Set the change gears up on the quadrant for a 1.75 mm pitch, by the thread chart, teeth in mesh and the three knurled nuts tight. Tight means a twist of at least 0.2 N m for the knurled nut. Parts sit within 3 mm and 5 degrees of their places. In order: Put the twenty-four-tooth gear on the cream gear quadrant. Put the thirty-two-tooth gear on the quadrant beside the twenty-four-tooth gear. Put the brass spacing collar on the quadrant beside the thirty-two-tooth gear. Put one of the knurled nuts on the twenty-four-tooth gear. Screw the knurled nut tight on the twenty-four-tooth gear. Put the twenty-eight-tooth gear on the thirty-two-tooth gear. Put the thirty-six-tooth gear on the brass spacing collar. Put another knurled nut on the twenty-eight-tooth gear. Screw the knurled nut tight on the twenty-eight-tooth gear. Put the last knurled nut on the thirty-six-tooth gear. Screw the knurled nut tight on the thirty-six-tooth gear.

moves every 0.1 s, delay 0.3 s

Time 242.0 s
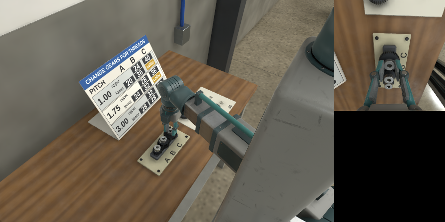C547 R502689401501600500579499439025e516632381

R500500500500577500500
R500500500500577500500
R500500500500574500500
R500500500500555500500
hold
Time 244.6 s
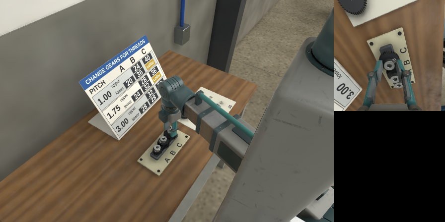C547 R502689401500600500569500428033e517632381

R500500500500419500500
R500500500500418500500
R500500500500418500500
R500500500500418500500
R500500500500418500500
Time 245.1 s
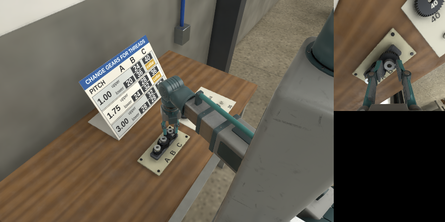C547 R502689401500600500596500529033e517632381

R500500500500419500500
R500500500500419500500
R500500500500419500500
R500500500500418500500
R500500500500418500500
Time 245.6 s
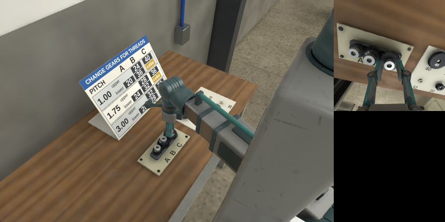C547 R502689401500600500517500599033e517632381

R500500500500418500500
R500500500500418500500
R500500500500419500500
R500500500500422500500
R500500500500436501500
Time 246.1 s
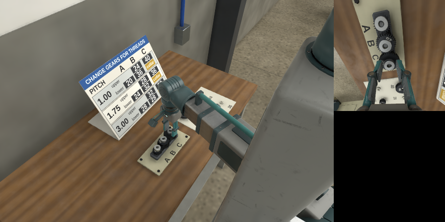C547 R502689401500600500420500560033e517632381

R500500500500454501482
R500500500500474500500
hold
hold
hold
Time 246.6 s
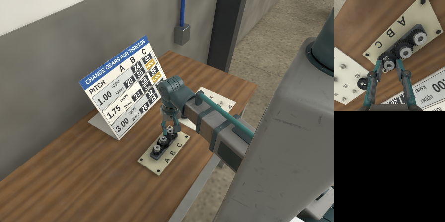C547 R502689401500600500405500469033e517632381

hold
hold
hold
R500500500500521500500
R500500500500543500500
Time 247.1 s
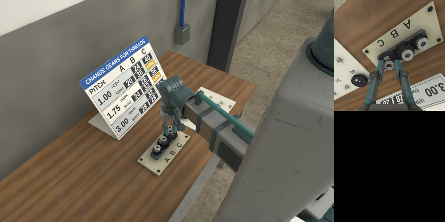C547 R502689401500600500409500459025e517632381

R500500500500561500500
R500500500500568500500
R500500500500571500500
R500500500500572500500
R500500500500572500500
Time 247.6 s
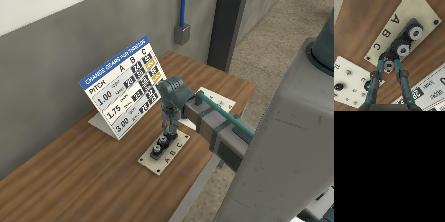C547 R502689401500600500400500491025e517632381

R500500500500572500500
R500500500500572500500
R500500500500572500500
R500500500500572500500
R500500500500572500500
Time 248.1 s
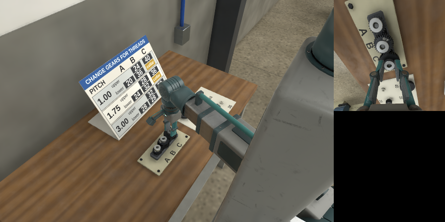C547 R502689401500600500444500583025e517632381

R500500500500572500500
R500500500500572500500
R500500500500571500500
R500500500500571500500
R500500500500572500500
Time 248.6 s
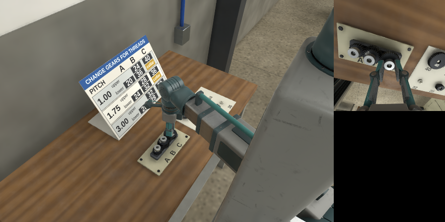C547 R502689401500600500536500593025e517632381

R500500500500569500500
R500500500500551500500
hold
hold
hold
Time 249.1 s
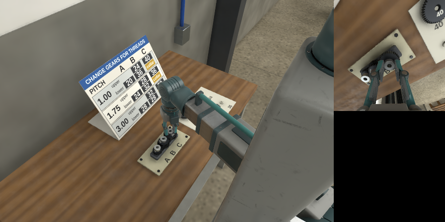C547 R502689401500600500597500525025e517632381

hold
R500500500500501500500
hold
R500500500500505500500
R500500500500524500500
R500500500500546500500
R500500500500564500500
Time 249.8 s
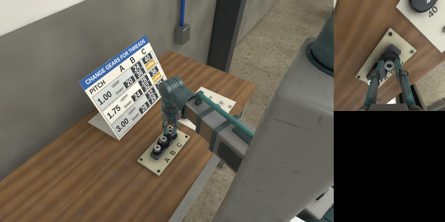C547 R502689400500600500600500508025e517632381

R500500500500569500500
R500500500500554500500
hold
hold
hold
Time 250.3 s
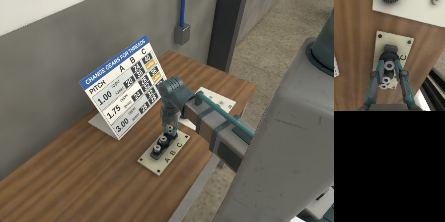C547 R502689400500600500589500455026e517632381

hold
hold
R500500500500501500515
R500500500500501500509
hold
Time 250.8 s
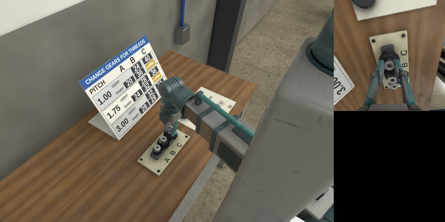C547 R502689400500600500573500432025e517632381

hold
hold
hold
hold
hold
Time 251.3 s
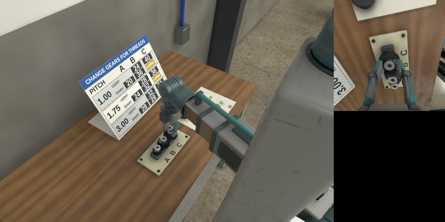C547 R502689401500600500573500431034e517632381

R500494500
R500486500500500500536
R500473500
R500463500
R500454500
R500451500
R500453500
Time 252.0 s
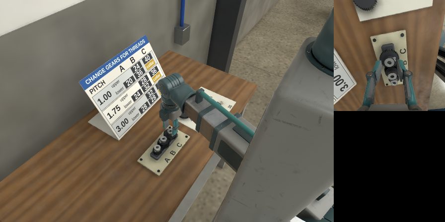C547 R502684401500600500573500431042e517629381

R500457500
R500467500
R500476500
R500487500
hold
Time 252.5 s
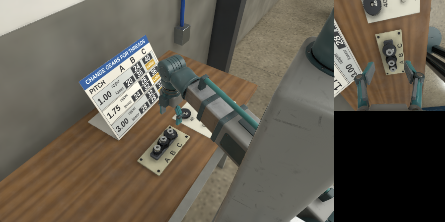C547 R502666401500600500573500431070e516614381

hold
hold
hold
hold
hold
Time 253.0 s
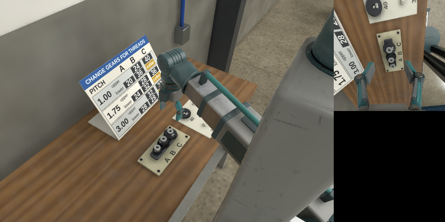C547 R502662400500600500573500431070e516609381

hold
hold
hold
hold
hold
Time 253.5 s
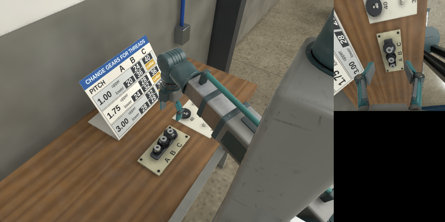C547 R502662400500600500573500431070e516609381

done
